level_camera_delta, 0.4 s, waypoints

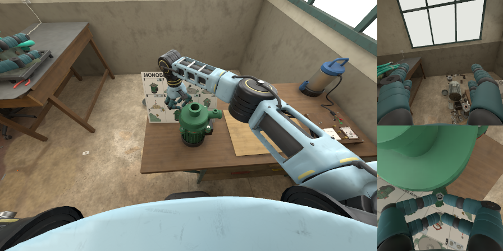R -44 480 415, 9 99 -8, -85 4 -52, 8, tips 19 -12 110, 19 12 110, -19 9 109, -19 -8 109. L -456 148 320, -12 7 99, 98 14 11, 112, tips 19 66 131, 19 -66 131, -19 -66 131, -19 66 131. Base. Camera 675, 0 84 53, 100 0 0

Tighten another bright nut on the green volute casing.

R491500488491407508492t500504500i500495500m500496501r500504500 L500500500i500500500m500500500 B500500500
